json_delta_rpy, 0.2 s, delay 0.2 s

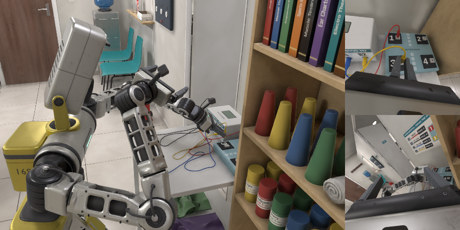R 370 42 1301, 49 87 -7, 77 -47 -42, 110. L 612 310 952, 78 -1 -62, 0 -100 1, 10. Base. Camera 347 -863 1635, 3 89 -45, 100 -4 1

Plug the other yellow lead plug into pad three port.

{"left": {"position": {"x": 1.2, "y": 0.4, "z": -6.3}, "grip": 0.00}}
